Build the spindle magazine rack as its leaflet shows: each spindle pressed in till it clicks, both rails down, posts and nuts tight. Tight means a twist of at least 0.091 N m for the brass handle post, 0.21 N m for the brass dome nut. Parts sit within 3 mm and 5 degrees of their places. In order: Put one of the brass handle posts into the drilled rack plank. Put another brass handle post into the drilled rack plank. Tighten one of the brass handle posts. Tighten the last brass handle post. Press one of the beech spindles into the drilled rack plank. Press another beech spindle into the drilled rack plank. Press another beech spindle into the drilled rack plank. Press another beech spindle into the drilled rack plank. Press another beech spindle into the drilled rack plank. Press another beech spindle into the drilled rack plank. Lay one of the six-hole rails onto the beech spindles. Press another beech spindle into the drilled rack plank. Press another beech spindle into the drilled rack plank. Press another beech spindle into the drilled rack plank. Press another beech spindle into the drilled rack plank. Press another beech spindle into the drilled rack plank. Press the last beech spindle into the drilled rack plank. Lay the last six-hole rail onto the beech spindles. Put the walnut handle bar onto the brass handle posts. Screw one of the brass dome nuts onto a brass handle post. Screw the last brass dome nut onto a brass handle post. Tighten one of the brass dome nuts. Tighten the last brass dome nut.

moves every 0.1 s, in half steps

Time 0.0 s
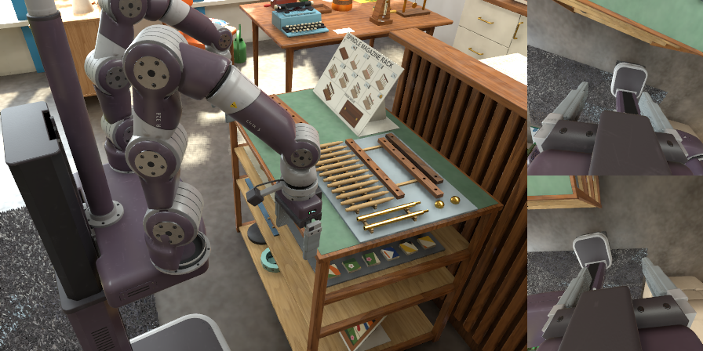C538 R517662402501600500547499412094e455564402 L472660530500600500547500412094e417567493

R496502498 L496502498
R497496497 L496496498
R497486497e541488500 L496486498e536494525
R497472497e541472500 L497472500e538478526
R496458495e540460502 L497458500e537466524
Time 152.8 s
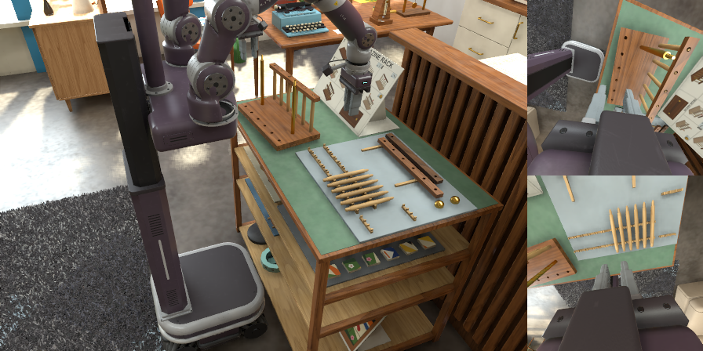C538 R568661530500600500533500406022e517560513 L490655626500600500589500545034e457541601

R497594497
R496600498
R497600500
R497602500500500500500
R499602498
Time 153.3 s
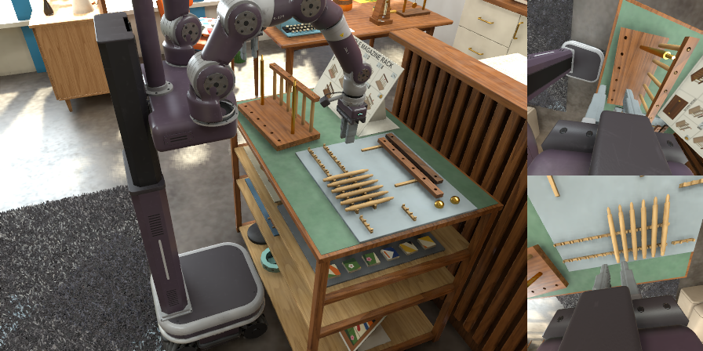C538 R568687530500600500533500406022e527575516 L490655626500600500589500545034e457541601

R497604497
R497600497
R497588497
R499568498
R497538500
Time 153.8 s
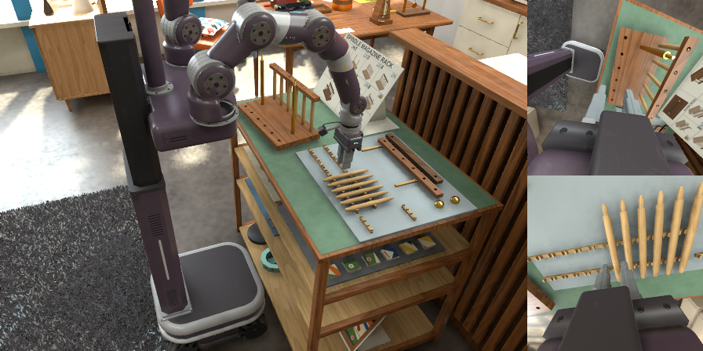C538 R568711530499600500533500406022e534594518 L490655626500600500589500545034e457541601

R497512500
hold
hold
hold
hold
R500498497
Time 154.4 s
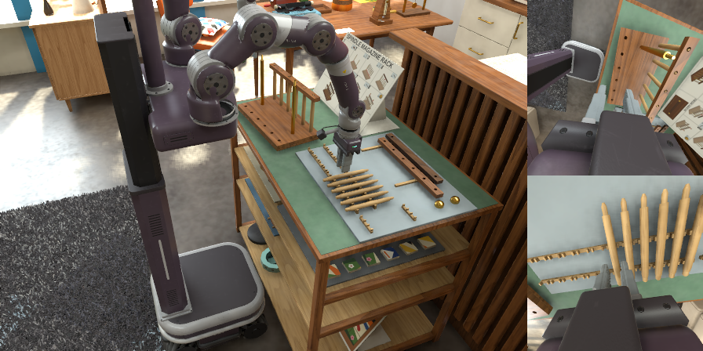C538 R568713530500600500533500406022e534595518 L490655626500600500589500545034e457541601

R502496496
R502496496
hold
hold
R497502500
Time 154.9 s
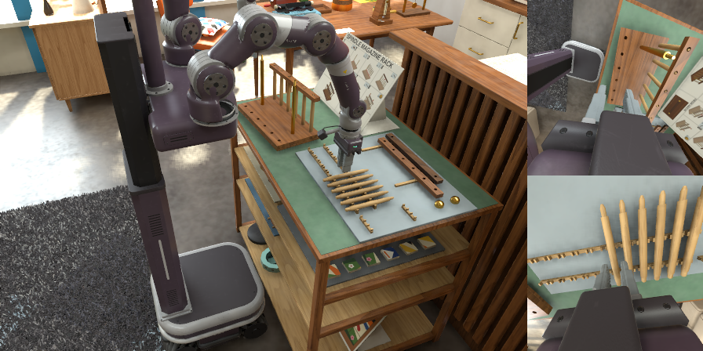C538 R569712529500600500533500406022e534595518 L490655626500600500589500545034e457541601

R496522501
R495544504
R494546502
R497534500
R499522498
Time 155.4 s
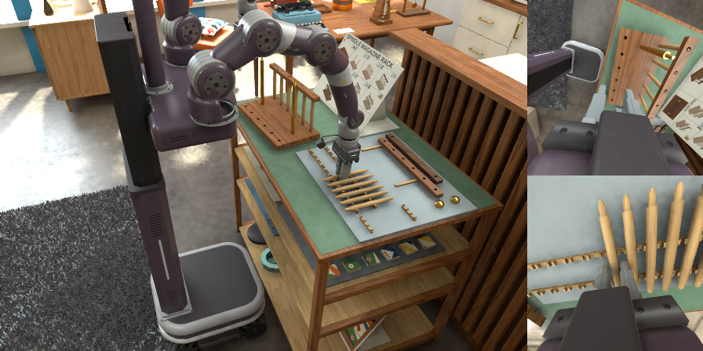C538 R568722530500600500533500406022e536602519 L490655626500600500589500545034e457541601

R497518500
R498510501
hold
hold
R499498498500500500478
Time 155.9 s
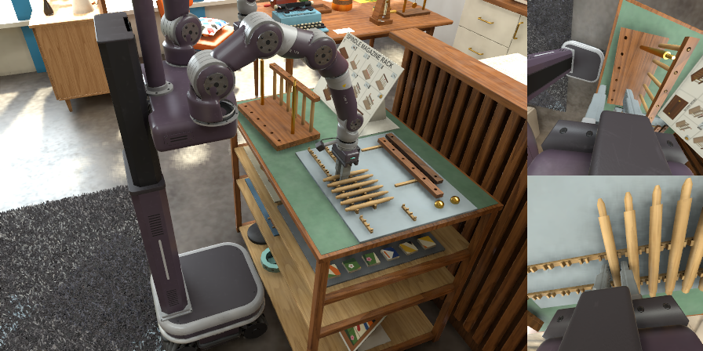C538 R568724530500600500533500406021e536605519 L490655626500600500589500545034e457541601

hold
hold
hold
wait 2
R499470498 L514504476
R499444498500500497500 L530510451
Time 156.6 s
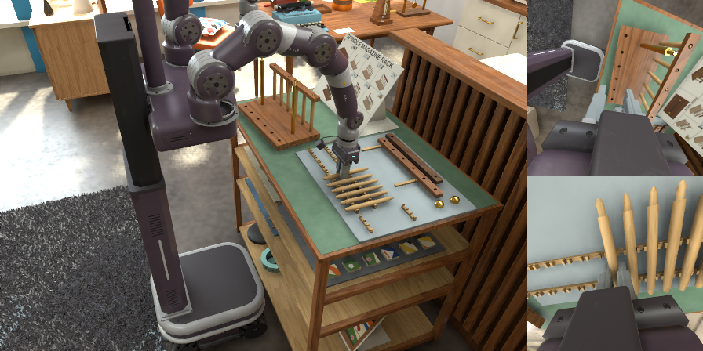C538 R568720530500600500533500406014e536603519 L492656623500600500589500545034e457541600

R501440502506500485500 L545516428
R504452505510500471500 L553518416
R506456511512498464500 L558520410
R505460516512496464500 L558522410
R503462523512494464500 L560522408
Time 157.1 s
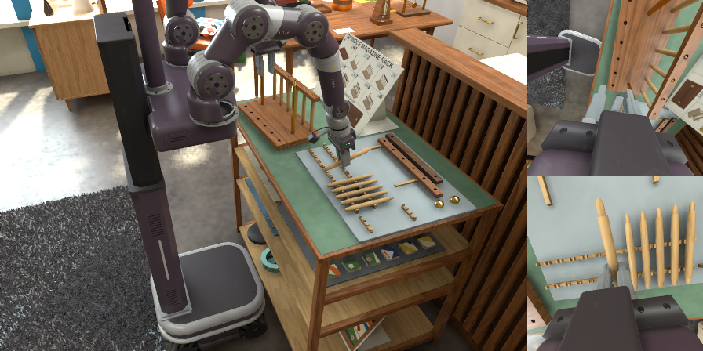C538 R569708532527596510535500406008e529589518 L506662601499600501589500545034e468545594

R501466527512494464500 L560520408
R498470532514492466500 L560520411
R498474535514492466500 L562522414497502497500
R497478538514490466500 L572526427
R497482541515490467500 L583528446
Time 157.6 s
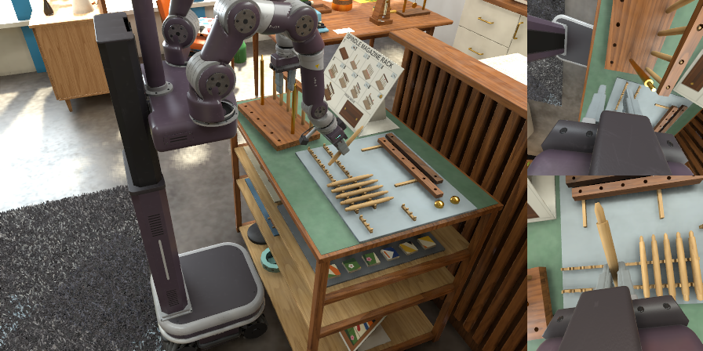C538 R569701541553582523541499409014e522586520 L523668580499600501590500544034e482552583

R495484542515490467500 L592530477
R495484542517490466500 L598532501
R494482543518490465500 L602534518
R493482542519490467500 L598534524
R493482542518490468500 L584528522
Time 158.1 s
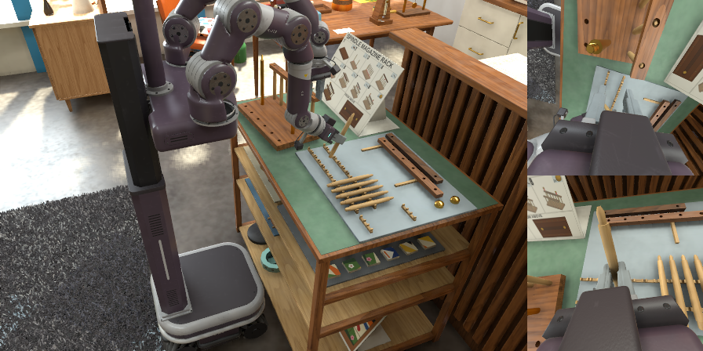C538 R568697553571558539549500413014e519593525 L548677582499600500590501544034e499567583

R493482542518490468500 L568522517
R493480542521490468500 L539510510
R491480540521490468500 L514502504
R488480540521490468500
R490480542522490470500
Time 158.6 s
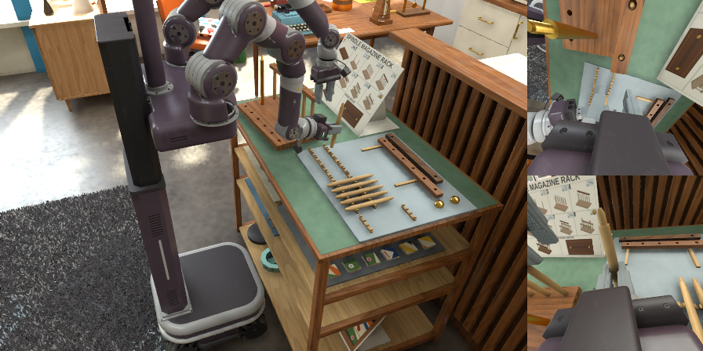C538 R566692563579529553556500417014e516605529 L555679583500600500590500544034e504574585

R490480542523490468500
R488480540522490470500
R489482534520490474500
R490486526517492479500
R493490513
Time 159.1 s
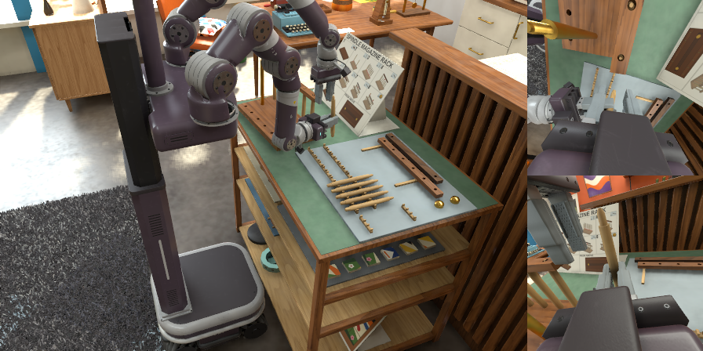C538 R564688572578501562562500422014e514618532 L556680583500600500590500544034e504574585

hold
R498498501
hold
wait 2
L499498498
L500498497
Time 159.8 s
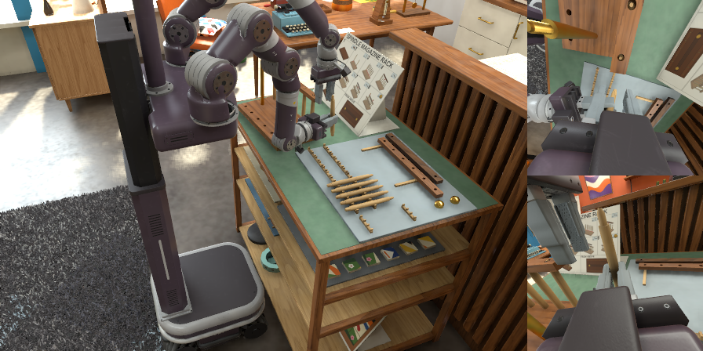C538 R564688572578501562562500422014e513619532 L556679583500600500590500544034e504574585

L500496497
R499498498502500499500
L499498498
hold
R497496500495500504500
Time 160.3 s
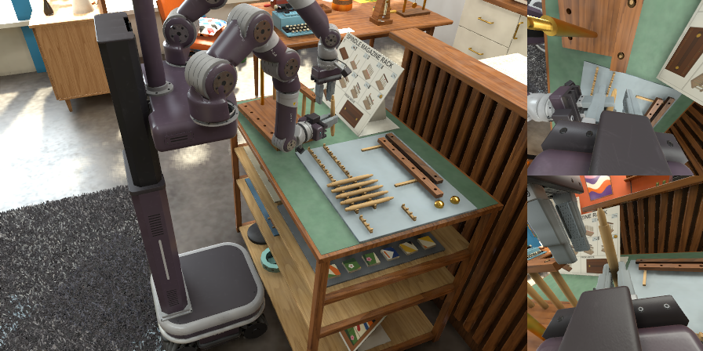C538 R564688572578500562562501422014e513619532 L556679583500600500590500544034e504574584

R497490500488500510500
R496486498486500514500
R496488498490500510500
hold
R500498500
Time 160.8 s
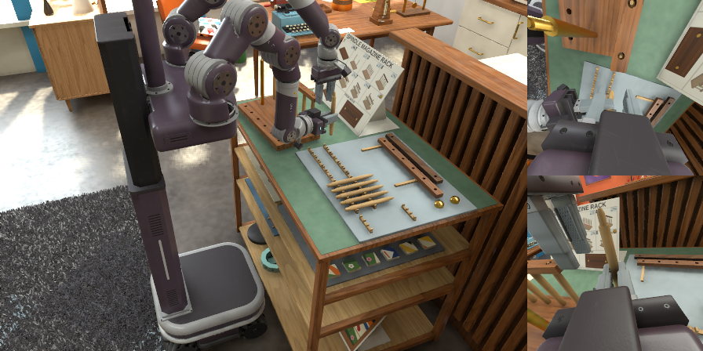C538 R564686572578511562562499422014e513611532 L556679583500600500590500544034e504574584

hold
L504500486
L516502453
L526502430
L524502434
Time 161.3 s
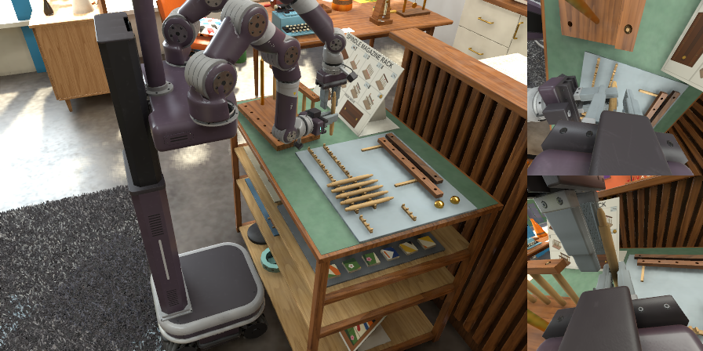C538 R564686572578511562562499422014e513611532 L560680573500600500590500544034e506577580

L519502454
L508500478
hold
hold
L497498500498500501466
